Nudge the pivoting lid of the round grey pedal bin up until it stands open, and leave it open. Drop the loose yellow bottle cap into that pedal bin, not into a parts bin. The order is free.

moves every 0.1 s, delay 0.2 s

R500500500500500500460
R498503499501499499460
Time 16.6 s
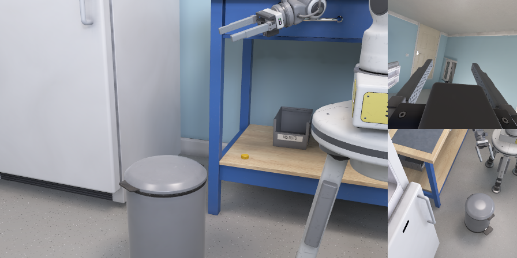C517 R522522517408529475530513405080e592424504

R494508498503498497460
R488515496507496494460
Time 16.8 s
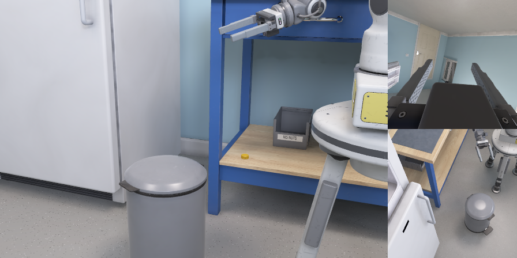C517 R522523517408530475531514406058e592424504

R482522495510494491460
R478528494512492488464
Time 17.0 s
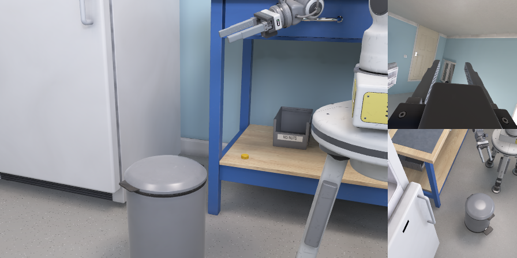C517 R520525516410534474533516407036e591424504

R477531493513492487500
R477531492514492488500
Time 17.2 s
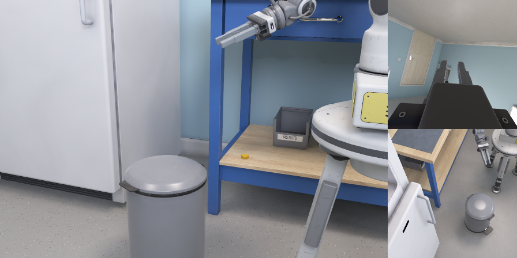C517 R516531515414543472539521411007e587425503

R477531492515492488500
R477531492515493488500
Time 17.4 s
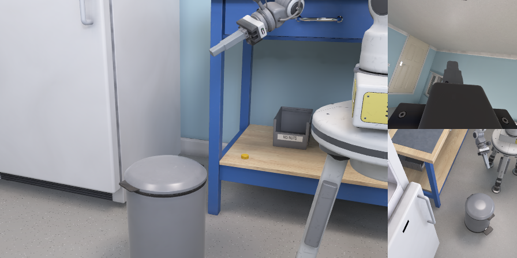C517 R511537513420553472546526415000e582425503

R477531491515493488500
R477531491515493488500
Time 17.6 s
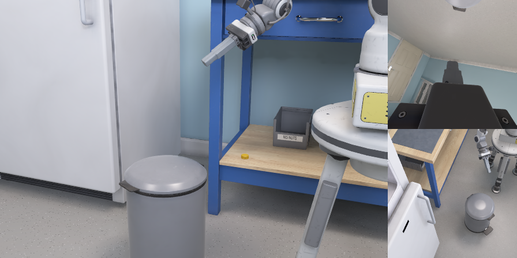C517 R506543512426562474553530421000e578426501

R478531491515493488500
R479530490515493488500
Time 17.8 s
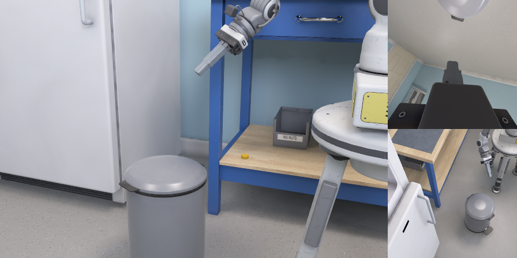C517 R502550510433570477560533427000e572428500

R479530490515492489500
R479529490515492489500
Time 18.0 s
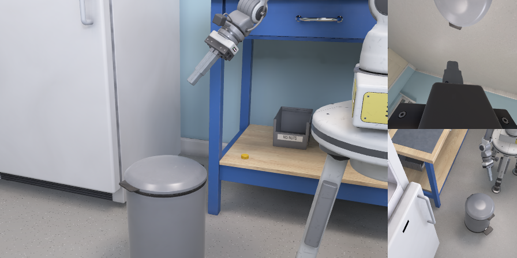C517 R497556508440578482566536434000e567430498

R479530490516493489500
R479529489516493489500
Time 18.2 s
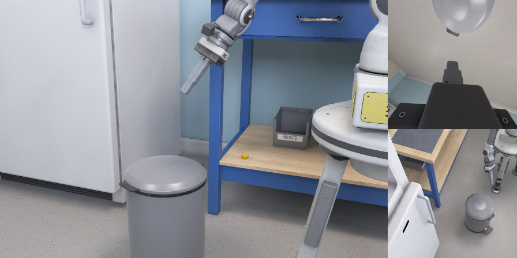C517 R493562506447584487573537442000e561432496

R480529489516493489500
R480529489516492490500
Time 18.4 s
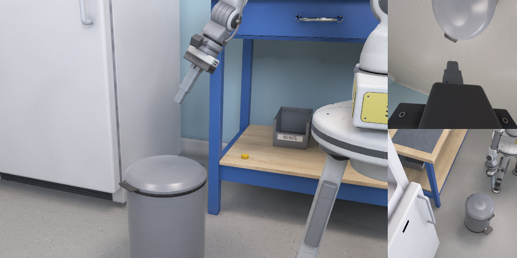C517 R489568503454589494578537450000e554435493

R481528489516492490500
R481527489516493490500
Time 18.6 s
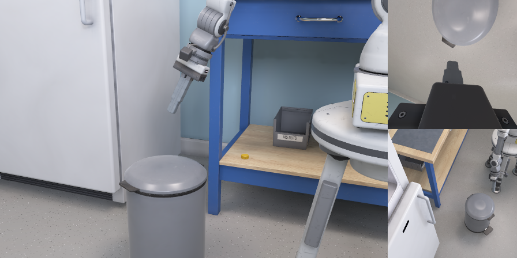C517 R485574501461592502583536458000e547439489

R481527489516493490500
R482526489516493491500e469528477
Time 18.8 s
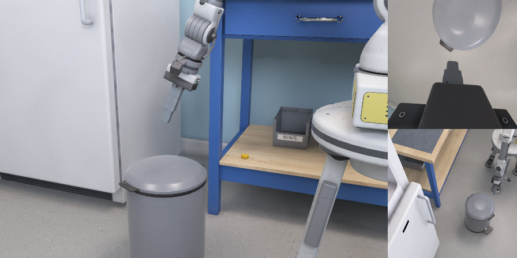C517 R481580499467594510588535467000e541444487

R482526488517493491500e469529471
R482525488517493491500e471532470
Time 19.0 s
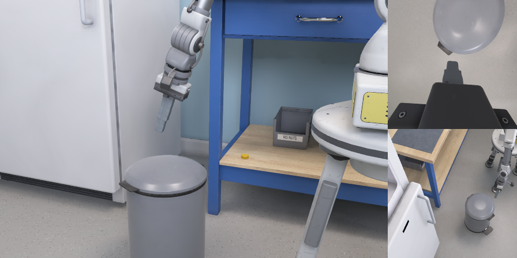C517 R477585497472594519591532475000e535450483

R483525489517493491500
R483524489517493491500
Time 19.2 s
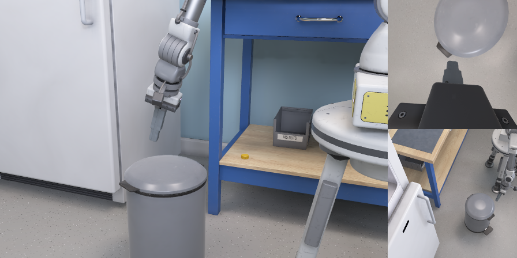C517 R473592494478592531595527485000e529456478

R484523489517494492500
R485523489518494492500
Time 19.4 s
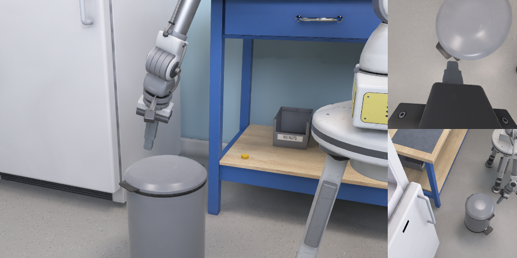C517 R470595492482590539597524491000e525464472

R486523490518494492500
R487523491518494493500
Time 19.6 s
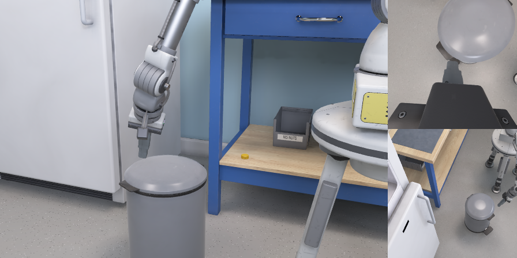C517 R467600490485586549598519498000e520472466

R487522491518494493500
R488521491517494493500
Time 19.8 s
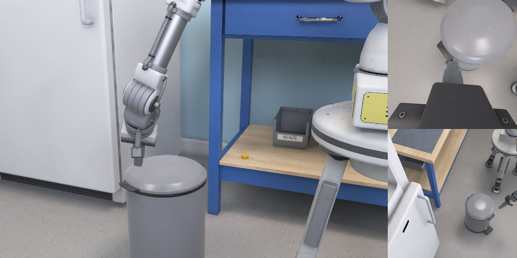C517 R465605488487580559599513504000e517482459

R490520493517494494500
R492517495514494495500
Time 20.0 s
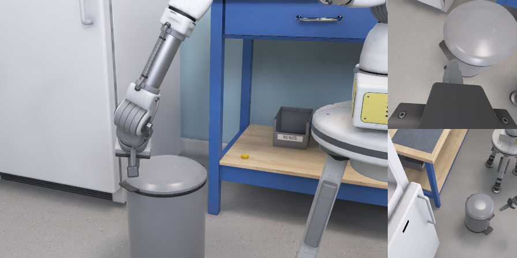C517 R462609486488573568599507509000e516492453

R495513497510496497500
R497507499506498498500
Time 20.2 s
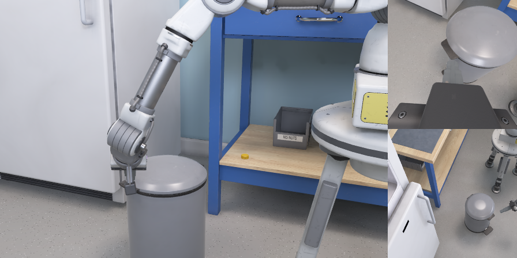C517 R460613485488564576599501514000e516501448

hold
hold
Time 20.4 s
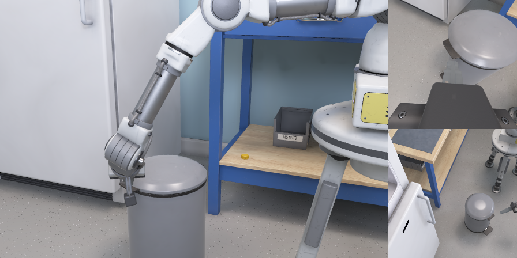C517 R460615484488562577599500515000e516506447

R500500500
hold
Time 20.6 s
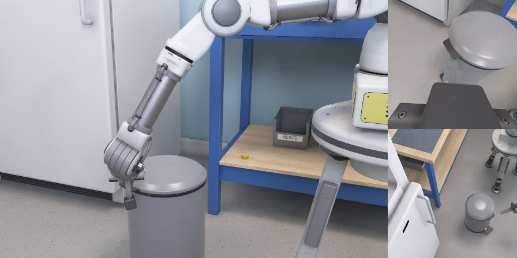C517 R460615484488562578599500516000e516506446

R500502500
R500510501
R500520502
R499532504500499501500
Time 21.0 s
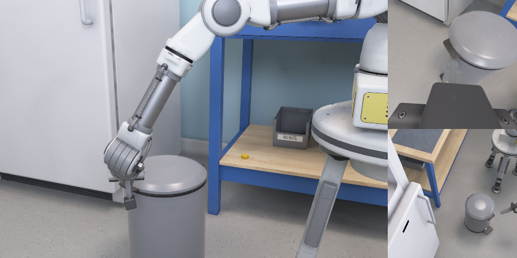C517 R460615484488562578599500516000e517508446

R498539506
R498538510
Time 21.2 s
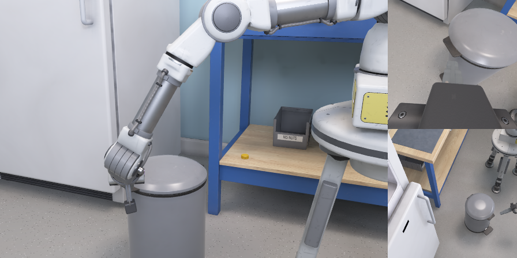C517 R460622485488562578599500516000e517514447

R497531514
R496520519
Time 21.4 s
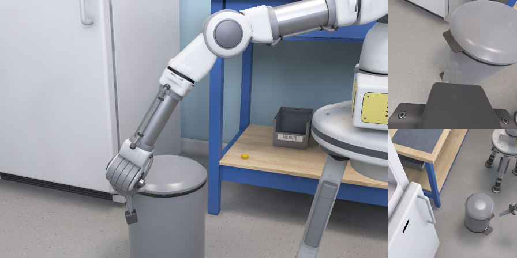C517 R459628486487561578599500516000e519524448

R497512522
R496501522
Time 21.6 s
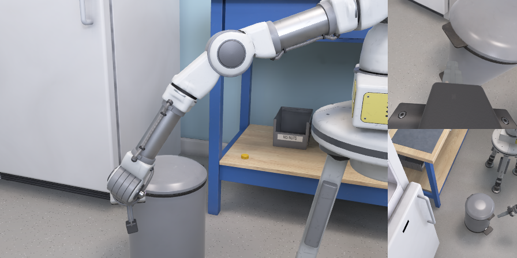C517 R459634489487561578599500516000e521530450

R497494519
R498485513
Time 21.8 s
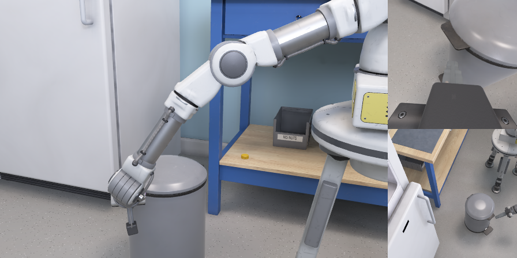C517 R458636494487561578599500516000e522532452

R499480506
R500476502
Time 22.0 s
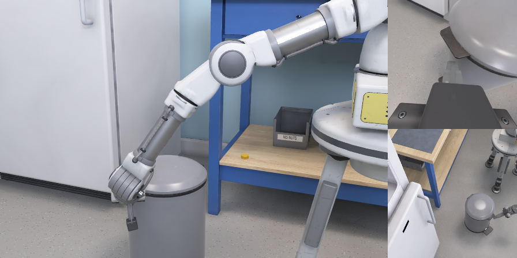C517 R458634498487562578599500516000e520528454

R502474503e492467498
R504469505
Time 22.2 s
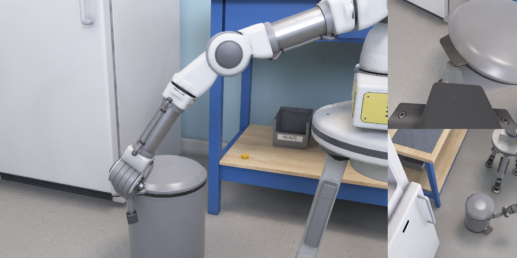C517 R457630498487562578599501517000e518522454

R507464508
R510459511
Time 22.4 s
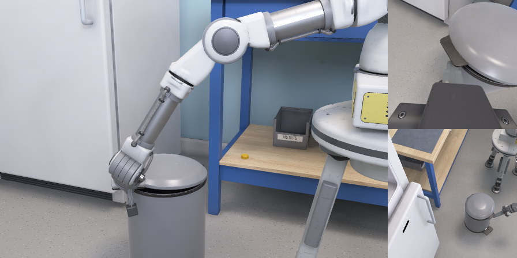C517 R458624499486562578599501517000e517514454

R514455515500501500500
R518454518498503499500
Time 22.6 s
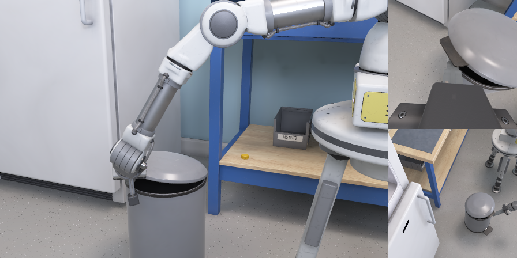C517 R459617500486562577599501517000e516504454

R520456520496504499500
R521457521494505499500
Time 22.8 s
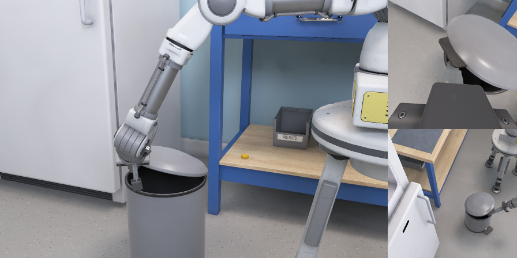C517 R462608503487562577599501516000e516493456

R522458522493506499500
R524459523492508499500
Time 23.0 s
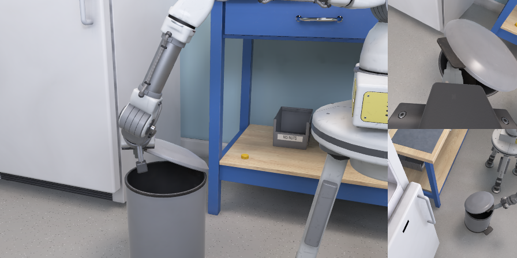C517 R466599506489565575599501514000e517482460

R525462523491508499500
R528465525490508499500e523456528
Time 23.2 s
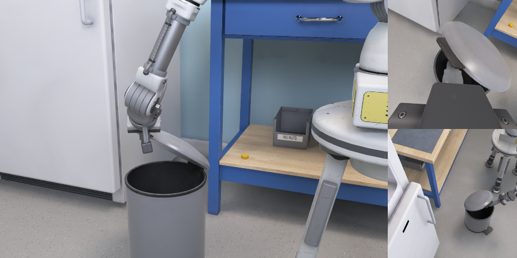C517 R471591511493569572600501509000e520472466

R530468527490508499500
R531472528490509500500
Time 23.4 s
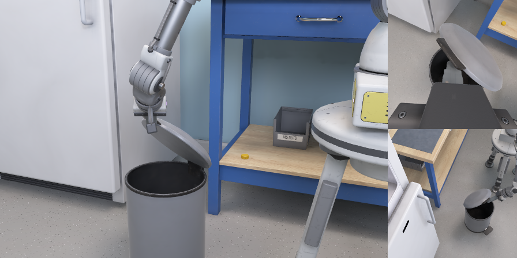C517 R476583515497573568600501504000e525462471

R532475529490509500500
R534479530491508501500
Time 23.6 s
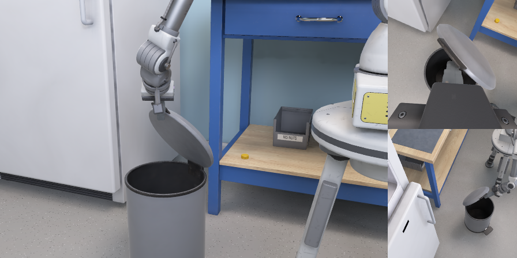C517 R482577521501578563600500498000e530455477

R534483530491507501500
R533488528493506500500
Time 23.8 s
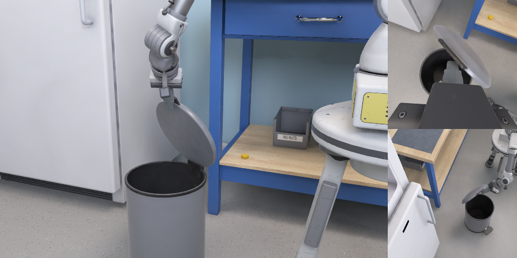C517 R488572527504582557600500492000e536449484

R529492525494505500500
R524496521496503500500
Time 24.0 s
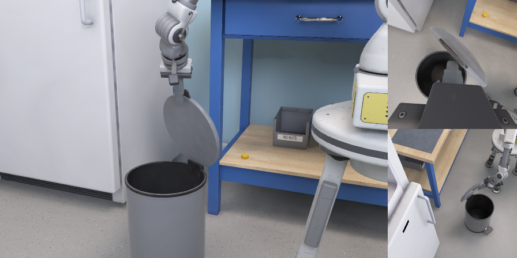C517 R495569533506585552599501487000e542445489

R519498517497503501500
R514499512
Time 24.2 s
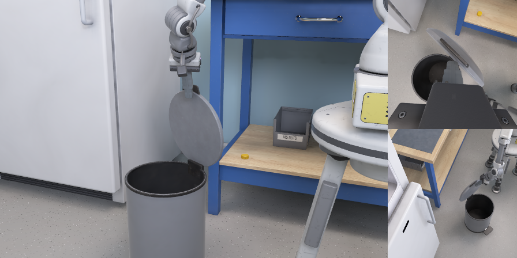C517 R501568538507587548599500484000e546443493

R510499509499501500500
hold
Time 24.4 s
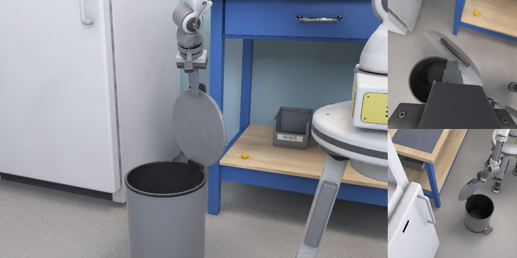C517 R504567541508588547598501482000e548442494

hold
hold
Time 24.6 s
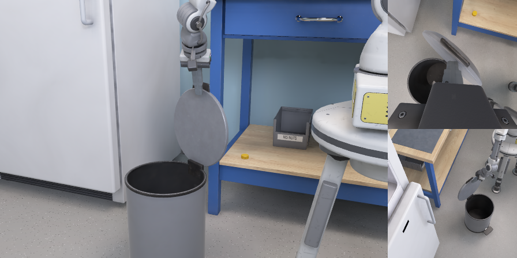C517 R506567543508588546598500482000e548442495

R500499499500500500540
R497494495500500500540
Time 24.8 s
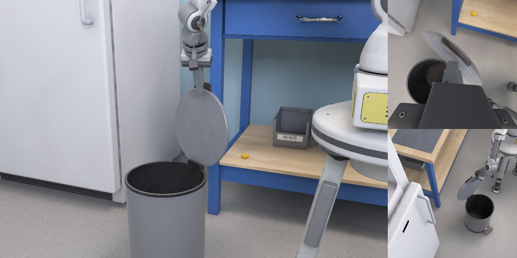C517 R506567543508588546598500482000e548442495

R494486490500500500540
R491473491500499501540
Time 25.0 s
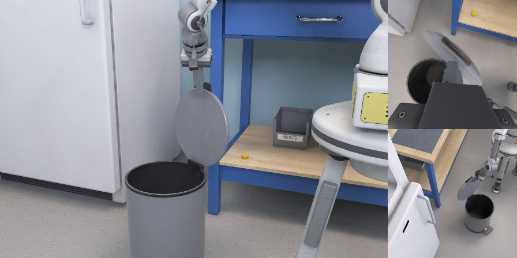C517 R506566542508588546598500482000e549441495

R492462497500497502540
R498462517500495502540
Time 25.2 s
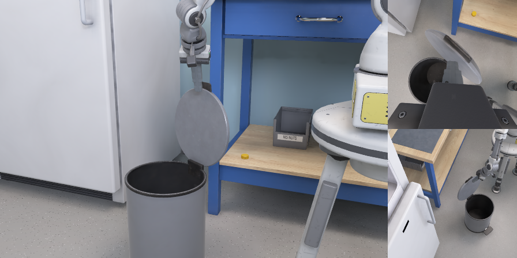C517 R504562540507588546598501483000e550439493

R505472535500494502540
R512488548500494502540
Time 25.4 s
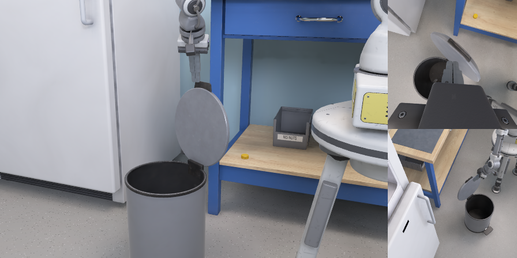C517 R503553542504588547599503486015e555434493

R515502550500494502531e513503521
R518516550499494502500e508510525
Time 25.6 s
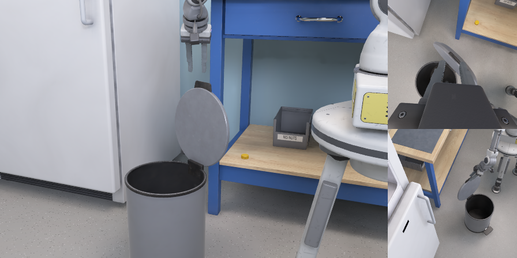C517 R505550551501588547599504490043e560433497

R519524546499495501500
R521531542498495500500
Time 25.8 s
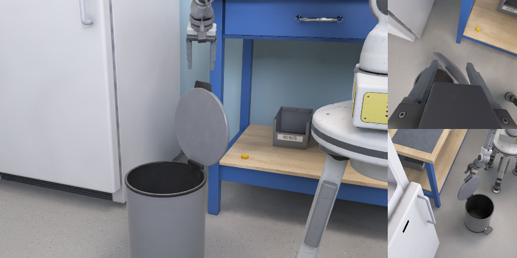C517 R509553561498589546600505494060e561435502

R520534538498495500500
R522538535498495500500
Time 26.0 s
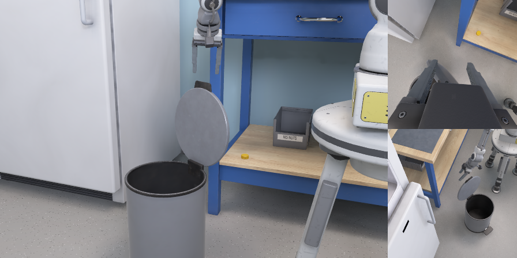C517 R513559570497589545600505498060e562439508

R522540532498495500500
R523541529498495500500
